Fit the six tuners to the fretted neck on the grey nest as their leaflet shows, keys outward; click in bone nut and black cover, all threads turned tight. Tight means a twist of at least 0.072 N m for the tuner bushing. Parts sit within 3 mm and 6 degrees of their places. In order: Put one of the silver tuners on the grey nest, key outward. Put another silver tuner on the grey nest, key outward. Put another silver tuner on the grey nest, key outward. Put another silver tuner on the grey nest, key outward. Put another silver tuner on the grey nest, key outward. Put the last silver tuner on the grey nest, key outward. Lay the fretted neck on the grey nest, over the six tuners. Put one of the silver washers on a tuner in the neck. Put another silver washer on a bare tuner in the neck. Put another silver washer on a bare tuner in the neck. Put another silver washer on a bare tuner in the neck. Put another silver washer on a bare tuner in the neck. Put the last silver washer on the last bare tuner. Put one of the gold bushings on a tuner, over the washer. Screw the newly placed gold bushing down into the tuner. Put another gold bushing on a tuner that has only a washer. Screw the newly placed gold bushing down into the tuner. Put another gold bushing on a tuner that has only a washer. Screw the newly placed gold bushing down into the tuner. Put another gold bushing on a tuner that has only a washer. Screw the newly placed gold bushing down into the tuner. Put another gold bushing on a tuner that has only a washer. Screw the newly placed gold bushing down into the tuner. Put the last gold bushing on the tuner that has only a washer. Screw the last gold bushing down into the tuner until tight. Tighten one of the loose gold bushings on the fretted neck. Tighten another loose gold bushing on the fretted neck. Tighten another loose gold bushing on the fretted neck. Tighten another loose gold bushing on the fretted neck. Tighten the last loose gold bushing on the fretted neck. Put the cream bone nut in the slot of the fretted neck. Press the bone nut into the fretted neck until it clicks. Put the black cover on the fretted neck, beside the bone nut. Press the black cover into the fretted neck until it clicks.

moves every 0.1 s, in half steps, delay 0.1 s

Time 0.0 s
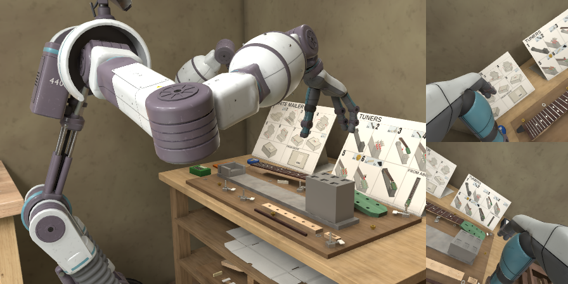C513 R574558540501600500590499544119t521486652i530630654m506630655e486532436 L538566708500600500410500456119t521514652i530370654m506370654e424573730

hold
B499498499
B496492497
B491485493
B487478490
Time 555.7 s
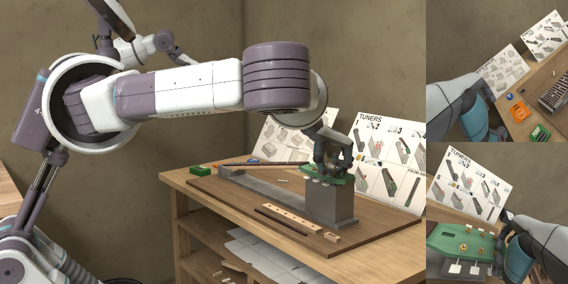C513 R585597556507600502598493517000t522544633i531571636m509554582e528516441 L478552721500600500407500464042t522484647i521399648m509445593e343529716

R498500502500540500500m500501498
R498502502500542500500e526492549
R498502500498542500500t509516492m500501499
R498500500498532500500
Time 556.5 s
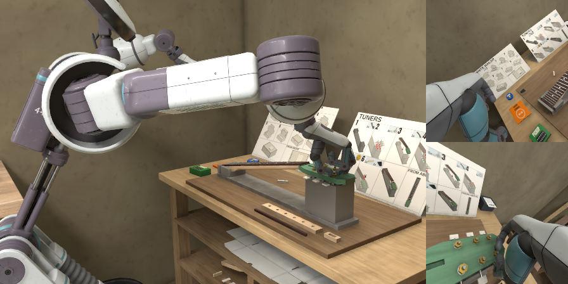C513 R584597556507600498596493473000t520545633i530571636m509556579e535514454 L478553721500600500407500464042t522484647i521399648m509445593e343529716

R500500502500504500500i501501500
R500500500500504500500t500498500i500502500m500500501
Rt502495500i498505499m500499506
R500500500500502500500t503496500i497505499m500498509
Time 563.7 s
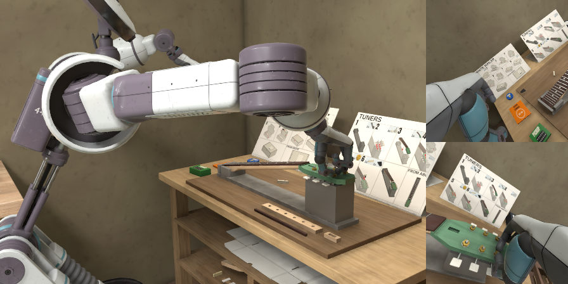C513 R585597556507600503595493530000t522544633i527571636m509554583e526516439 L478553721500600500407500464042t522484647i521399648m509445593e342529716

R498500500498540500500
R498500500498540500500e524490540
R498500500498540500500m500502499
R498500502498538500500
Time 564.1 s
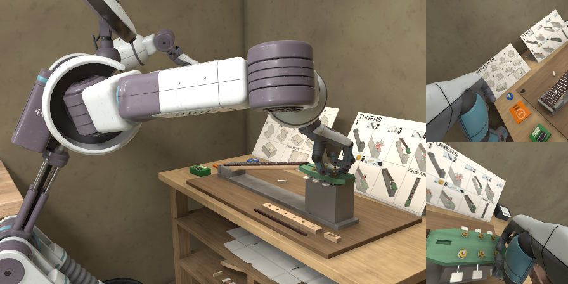C513 R585597556507600501600493502000t521544633i527571637m509554580e530515445 L478552721500600500407500464042t522484647i521399648m509445593e343529716

R498502502498538500500e524492546
R498502502498540500500
R498500502498540500500
R498500502498534500500
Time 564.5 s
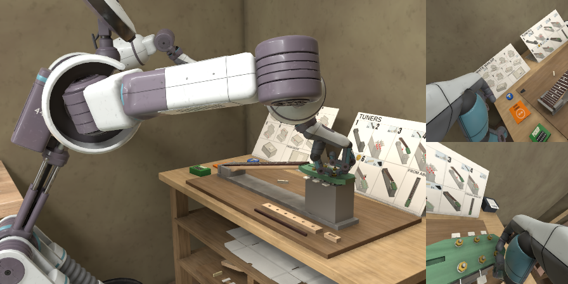C513 R584597556507600499596493474000t520544633i527571636m509556579e535514454 L478552721500600500407500464042t522484647i521399648m509445593e343529716

R500502504498520500500t508516492
R500500504498510500500t506511495i502490494
Rt501503499i500498499
R500500504498504500500t500499500i500501500
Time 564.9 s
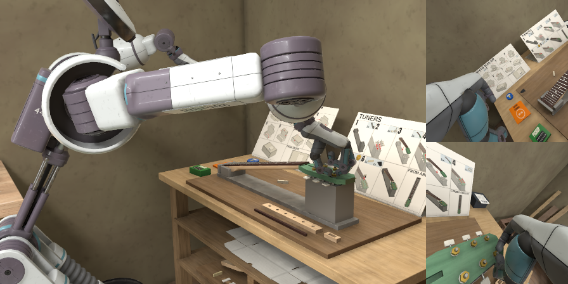C513 R584597556507600498591493458000t520544633i527570636m509556579e537514459 L478552721500600500407500464042t522484647i521399648m509445593e343529716

hold
R500500502500502500500t500498500i500502500
R500500500500502500500t500498500e501494508
R500500500500504500500t500495500i500504500
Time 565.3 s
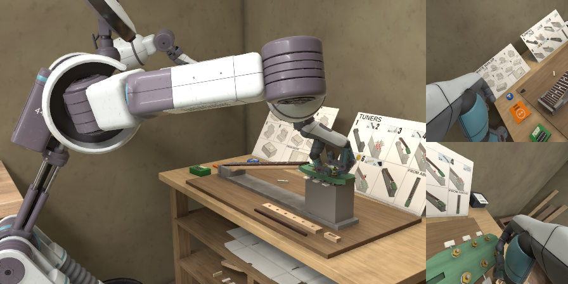C513 R584597556507600497590493457000t519543633i527572636m509556579e538514460 L478553721500600500407500464042t522484647i521399648m509445593e342529716

Rt502496500i499505500m500499506
Rt503498500i499504499m500500507
Rt503500500m500500507
Rt503501500m500500507
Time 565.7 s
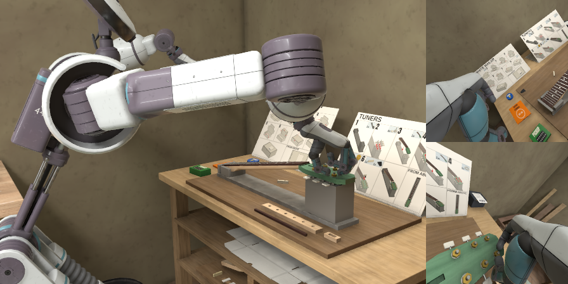C513 R584597556507600497589493455007t521539633i526577636m509555584e538513461 L478552721500600500407500464042t522484647i521399648m509445593e343529716

R500500500500488500500m500499506
R502500498500458502500m499499505
R502500496500430502500e461500418
R502498496502416500500m500500501
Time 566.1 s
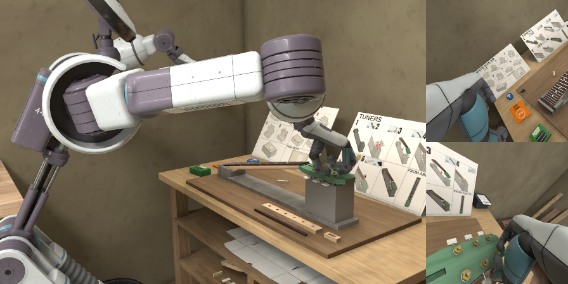C513 R584597556506600497594493467006t524540633i526577635m509554592e536514457 L478553721500600500407500464042t522484647i521399648m509445593e342529716

R502498496502412500500e448512407
R502498498504412500500
R504500500504424500500
R502502498504456500500
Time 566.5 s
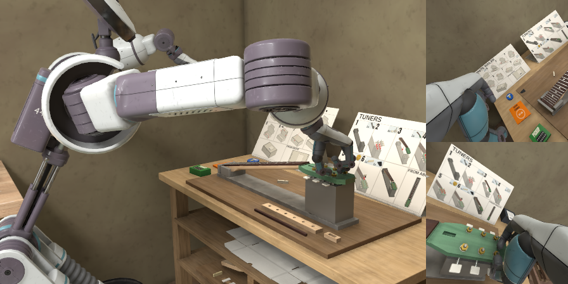C513 R585596556507600500596493529006t524540633i526577635m509554593e527515440 L478552721500600500407500464042t522484647i521399648m509445593e342529716

R502500500t500502500i500498500
Rt500505500i501495500e496498496
R500500502502502500500
R498498500502504500500t500504500i501495500
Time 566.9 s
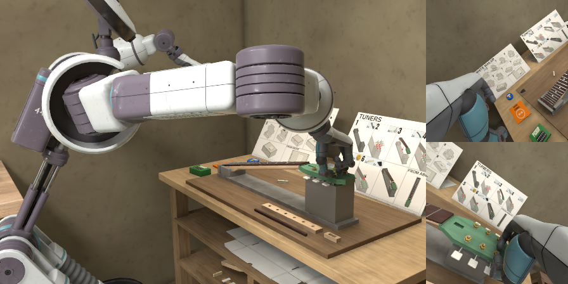C513 R585597556507600503588493547002t524542633i527575635m509554593e524516435 L478553721500600500407500464042t522484647i521399648m509445593e342529716

R500500500500504500500t500498499i500495500
R500502500500504500500t500498499i500495500
Rt501504498i501497498m500500499
R498500500500504500500t502511496i502492495m500500496
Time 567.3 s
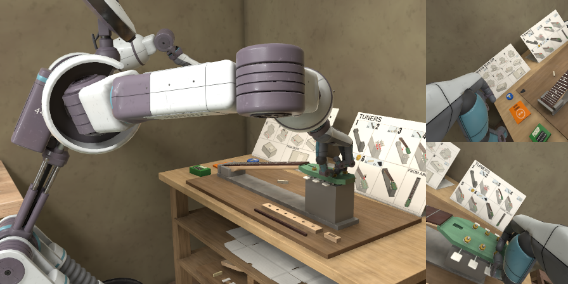C513 R585597556507600503589492544000t524542633i527570636m509554593e524516436 L478552721500600500407500464042t522484647i521399648m509445593e343529716

R498500500500508500500t502516493i503487492
R498500500500520500500i503486491m500500496
R498500502500532500500t502516492i502484491m500500496e516494524
R498500504500536500500m500500496
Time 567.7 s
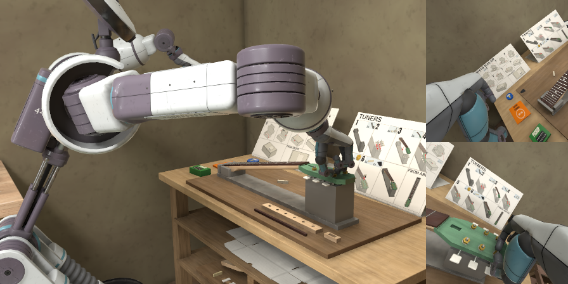C513 R585597556507600503593493537000t525544633i530571636m509554588e525517437 L478552720500600500407500464042t522484647i521399648m509445593e343529716

R498500504498538500500m500500496
R498502504498538500500m500500496e524490540
R498502502498538500500
R500502502498538500500i498484490m500500496
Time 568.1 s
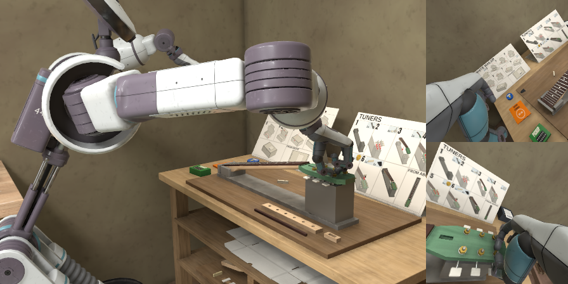C513 R585597556507600501599493511000t522544633i532571636m509555583e529515443 L478552721500600500407500464042t522484647i521399648m509445593e343529716

R500502502498540500500t506516491m500501497
R500502500498540500500e524494544
R498502498498540500500
R498502498498540500500e522490546
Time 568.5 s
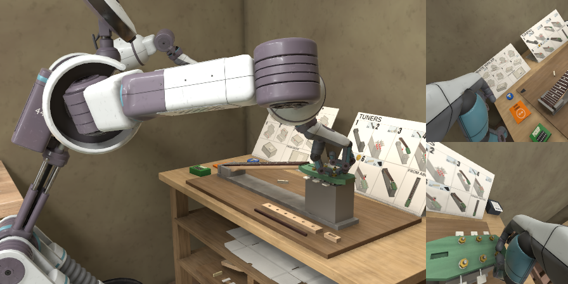C513 R585597557507600499598493483000t519544633i527571637m509555579e534514452 L478553721500600500407500464042t522484647i521399648m509445593e343529716

R498502498498540500500
R496502498498540500500
R496502498498534500500
R496502496498522500500t511517491i503484490
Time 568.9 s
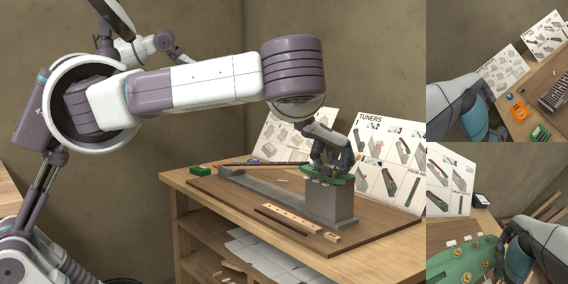C513 R584597557507600497590493456000t519544633i528571637m509555579e538514461 L478553721500600500407500464042t522484647i521399648m509445593e343529716

R496502496500512500500t507512495i501489494
R496500496500506502500t502503499i500497499
R498500496500504502500t500499500i500501500
R498502496500504500500
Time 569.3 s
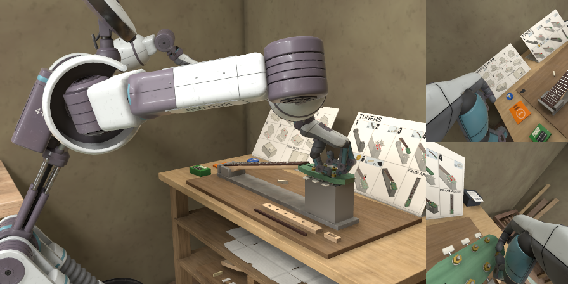C513 R584597557506600497585493447000t519543634i527571637m509555579e539514464 L478553721500600500407500464042t522484647i521399648m509445593e343529716

R498502498500504500500t500499500i500502500
R500500500498504500500t500498500i500502500m500500501
Rt500495500i499505500
R500500500500502500500t502496500i499505499m500499506
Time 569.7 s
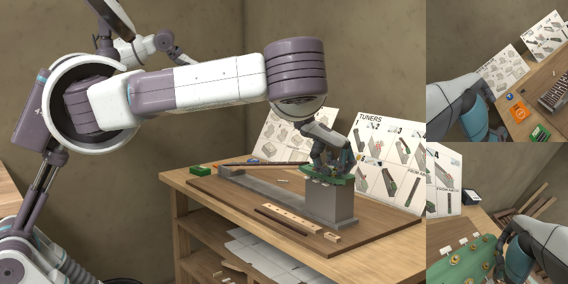C513 R584597556506600496583493445002t519542634i528573637m509555579e539514465 L478552721500600500407500464042t522484647i521399648m509445593e343529716

Rt504498500i499503499m500499509
R500498500t504500500m500499509
Rm500500506e500490504
Rm500500504
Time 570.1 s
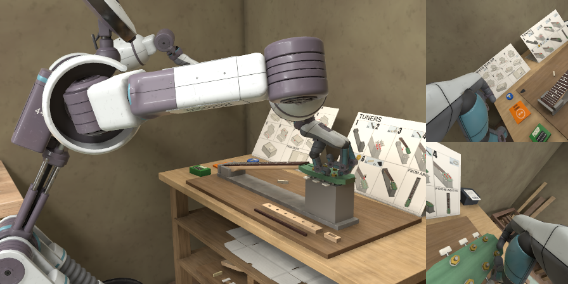C513 R584597556506600496583493444007t522539633i527577636m509554588e540514465 L478552721500600500407500464042t522484647i521399648m509445593e343529716

Rt501501500i500499500
R500502500500488500500
R502500498500456500500
R502500496500426500500m500500501e463500416
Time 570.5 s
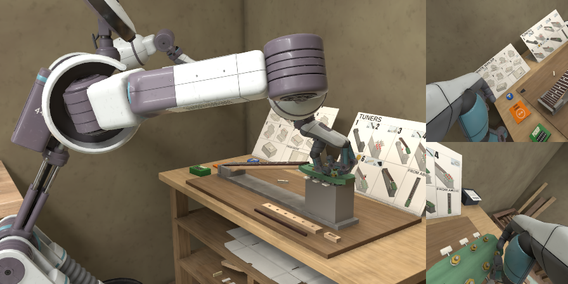C513 R584597556506600496584493447006t524540633i527577636m509554592e539513464 L478553721500600500407500464042t522484647i521399648m509445593e342529716

R502500496502412500500
R500500498504408500500e445512395
R502500498504408500500
R504500500504412500500
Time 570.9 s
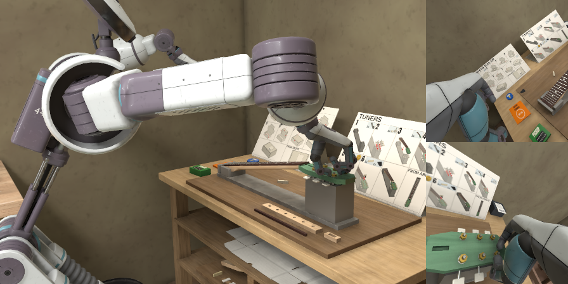C513 R585597556507600499600493503005t524540633i527577636m509554593e531514447 L478552721500600500407500464042t522484647i521399648m509445593e342529716

R504502498504420502500e459506442
R504500498504428502500e469484463
R502498500504436502500i500501500
R502498502504444500500
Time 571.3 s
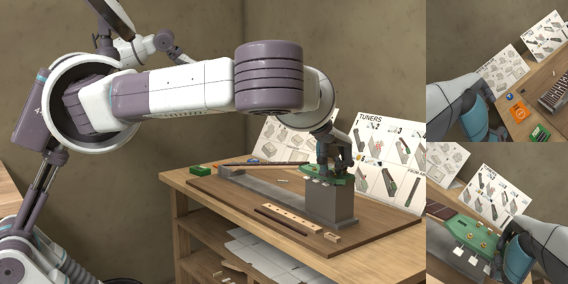C513 R585597556506600503581494559005t524540633i527576636m509554593e523514435 L478552720500600500407500464042t522484647i521399648m509445593e342529716

R504498502504448500500
R504502500502452502500
R504500500502468502500
R502500500t500501500i500499500
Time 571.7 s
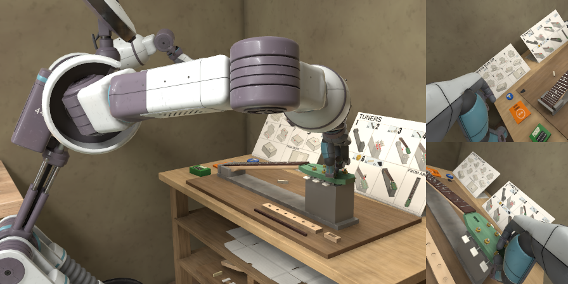C513 R585597557504600505552493585005t524540633i527577635m509554593e521514433 L478552721500600500407500464042t522484647i521399648m509445593e343529716

Rt500505500i500495500
R498500500502502500500
Rt500504500i501495500
R500502500500504500500t500499500i500495500
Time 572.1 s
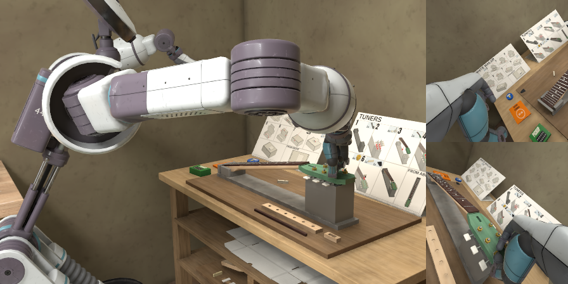C513 R585597557503600507548493587000t524543634i527573636m509554593e521515433 L478552721500600500407500464042t522484647i521399648m509445593e343529716

Ri500498500
R500502500500504500500t501504497i501496497m500500499
R500500500500504500500t502511495i502491494m500500496
R500500500500504500500t502516492i503486491
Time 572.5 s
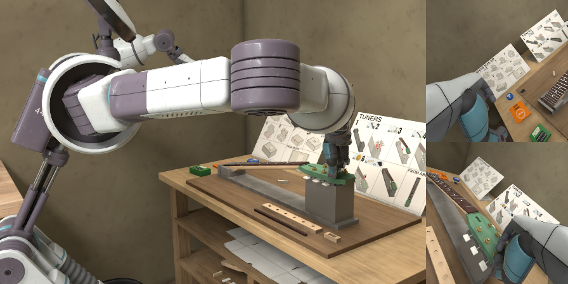C513 R586597557504600507550492586000t524543633i527570636m509554593e521515433 L478553721500600500407500464042t522484647i521399648m509445593e343529716

R500500500500514500500m500500496
R498500498500528500500t502517492i503485491m500500496
R498500498500536500500m500500496
R500500498500538500500t504516492m500500496
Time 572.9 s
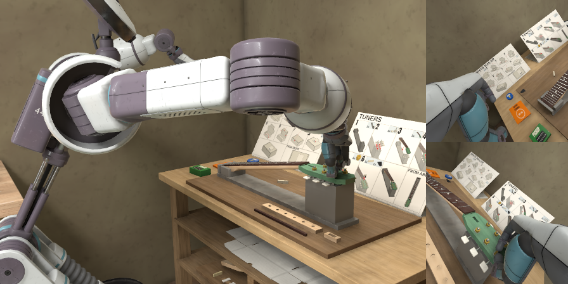C513 R585597557504600506559493580000t523543633i527571636m509554587e521514433 L478552721500600500407500464042t522484647i521399648m509445593e343529716

R500500498500538500500
R500500498500538498500m500500496
R498500500498540498500e511500513
R498500500498540500500m500500497
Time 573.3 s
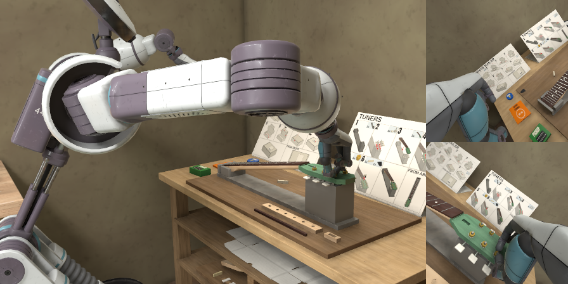C513 R585597556505600505579493561000t521543634i527571636m509554583e522515433 L478552721500600500407500464042t522484647i521399648m509445593e343529716

R498500500500538500500m500501498
R498500500500538500500e518496528
R498500502498538500500
R496500502498538500500
